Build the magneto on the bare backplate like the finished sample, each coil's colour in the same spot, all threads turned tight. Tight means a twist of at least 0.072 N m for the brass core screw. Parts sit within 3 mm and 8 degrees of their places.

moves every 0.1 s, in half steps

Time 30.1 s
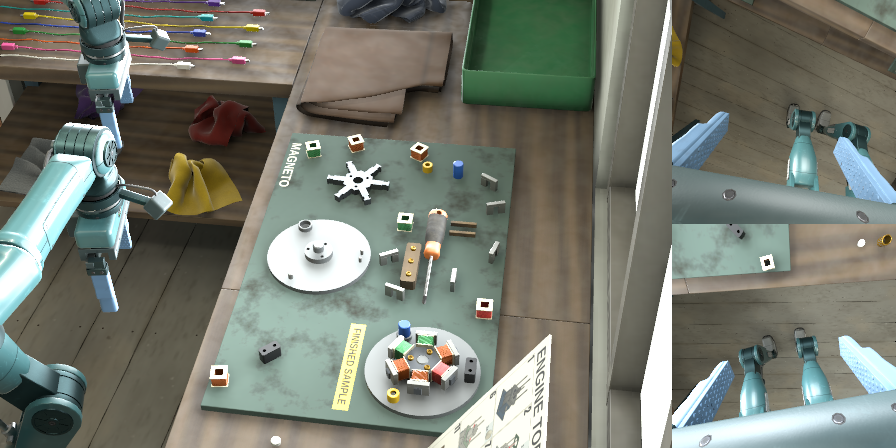C542 R414765516500600500498500400110e391711445 L402767608499600500498500400110e358724667

hold
B500501499
B501504495
B502508489
B503512483
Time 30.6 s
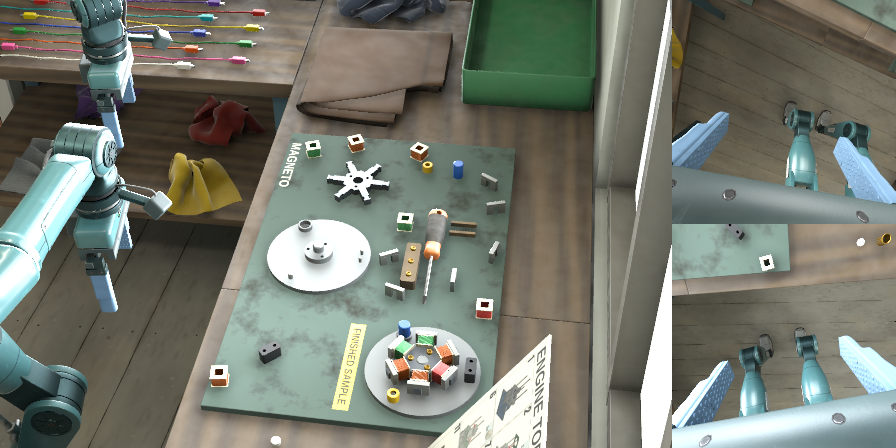C542 R414765516500600500496500400110e390711445 L403767608499600500496500400110e360724668

B504515478
B505519472
B506523467
B507526463
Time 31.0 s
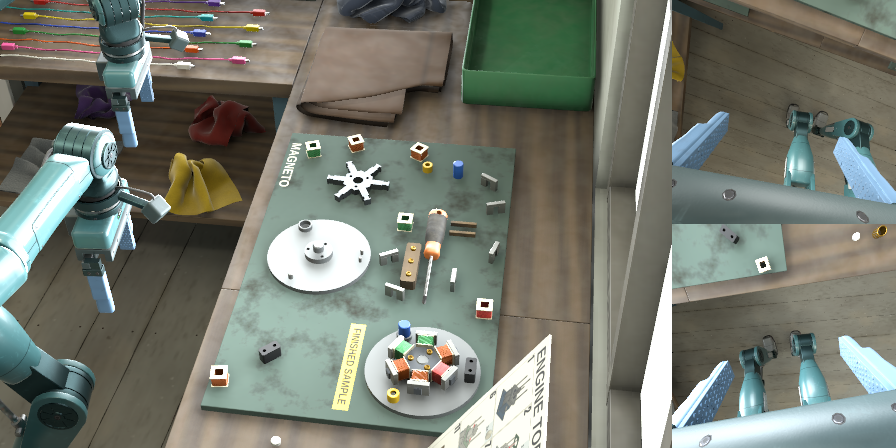C542 R414765516500600500489500401110e384711447 L410767608499600500488500401110e372724671

B508528459
B509531455
B510533452
B511536449
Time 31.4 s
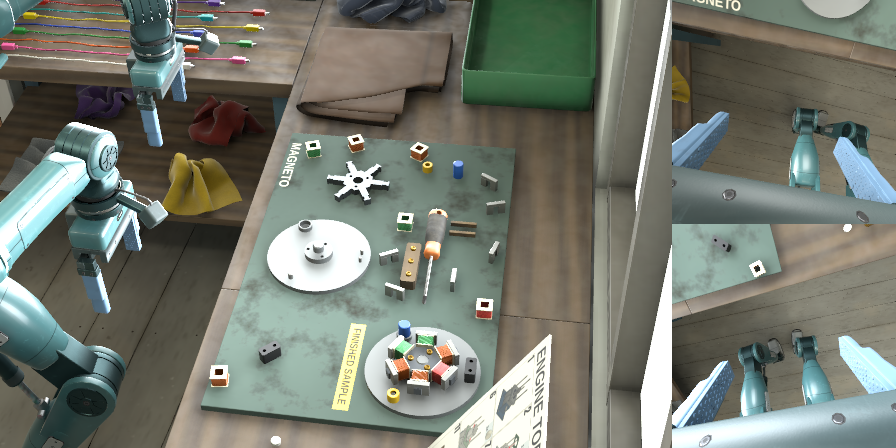C542 R415765515500600500476500403110e376711451 L422767608500600500476500403110e393724675

B511537447
B511538444
B512539443
B512540443
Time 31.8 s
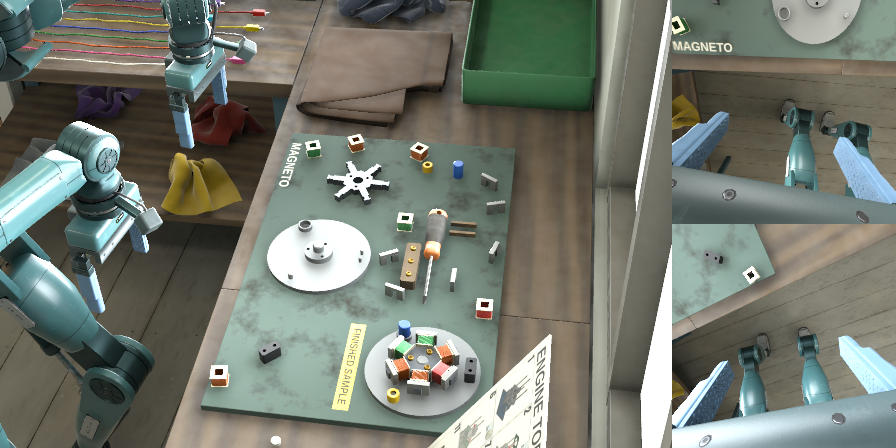C542 R415765515500600500461500408110e367711458 L437767605500600501461500408110e419724676

B512540443
B512539443
B512539443
B511538445
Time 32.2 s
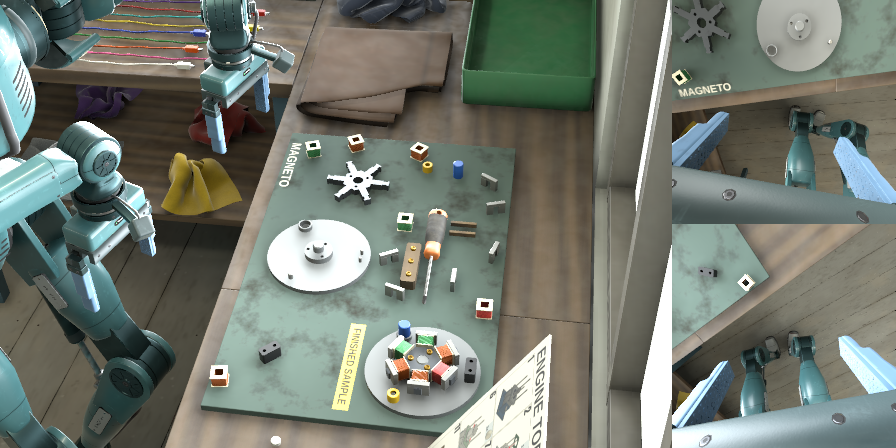C542 R416765514500600500446500416110e358711466 L453767599500600501446500416110e447724673

B510536448
B510534451
B510532453
B509530457
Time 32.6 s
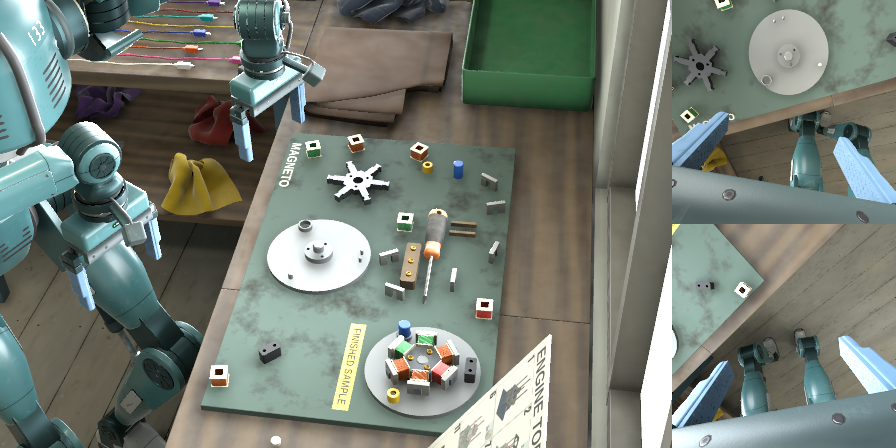C542 R416765514500600500434500425110e352711474 L465767593500600501434500425110e470724666

B507527461
B506524466
B506520470
B505517475
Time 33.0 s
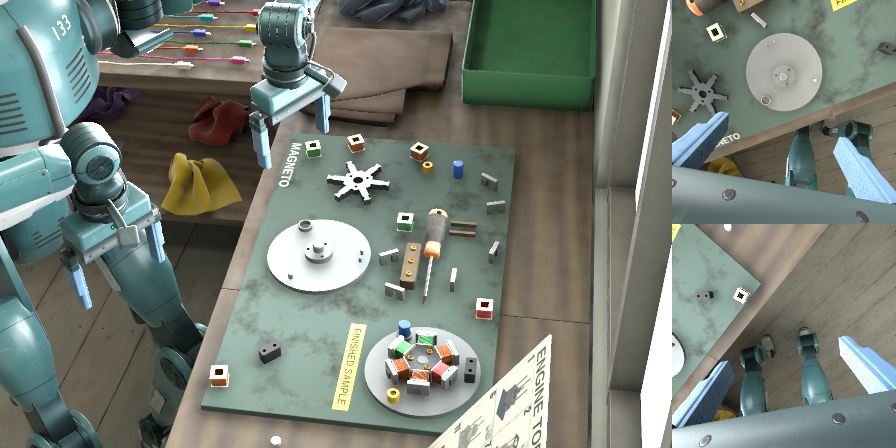C542 R416765514500600500427500432110e349711481 L473767587500600501427500432110e485724659

B504513480
B502510486
B501506492
hold
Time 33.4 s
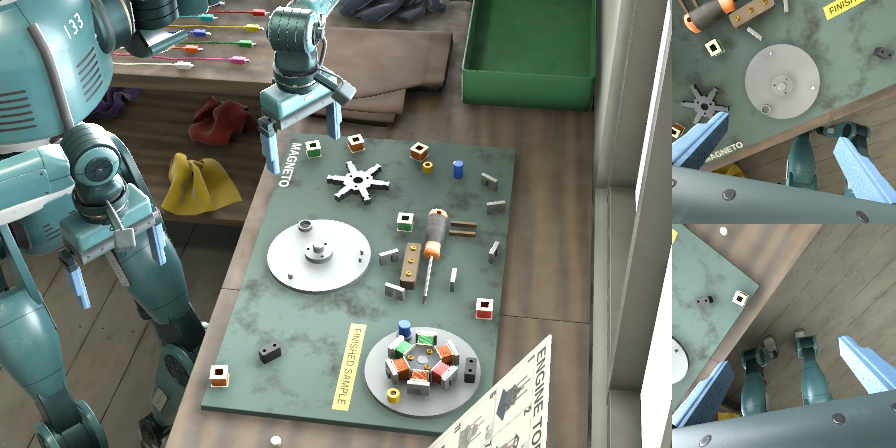C542 R416765513500600500424500435110e347711484 L476767584500600501424500435110e492724656

hold
L505510511500494500465
L511524526500486500500
L519542547500478500500
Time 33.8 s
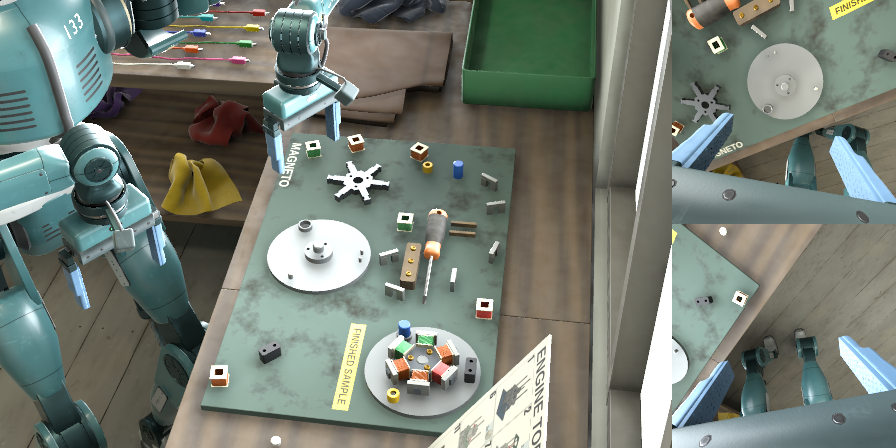C542 R416765513500600500424500435110e347711484 L477769586500600501427500432097e490724659

L526554561500474500500
L529566574500472500500
L532572579500470500500
L534576582500470500500
